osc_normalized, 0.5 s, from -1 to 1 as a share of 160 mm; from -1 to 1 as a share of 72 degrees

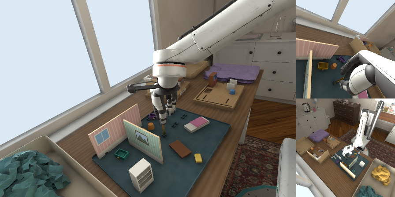R 588 114 108, -1 0 -100, 71 -71 -1, 16, tips 21 48 176, 34 85 178, 9 86 178, -14 57 94, -30 55 84. Base. Camera 267 529 486, 60 -65 -47, -78 -61 -14

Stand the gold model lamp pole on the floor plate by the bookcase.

[0.002, 0.002, -0.069, 0.000, 0.000, 0.000, 0.81, 0.003, 0.016, 0.000, 0.000, -0.019, 0.000, 0.000, -0.019, 0.000, 0.000, 0.000, 0.000, 0.000, 0.000, 0.000, 0.000, 0.000, 0.000]
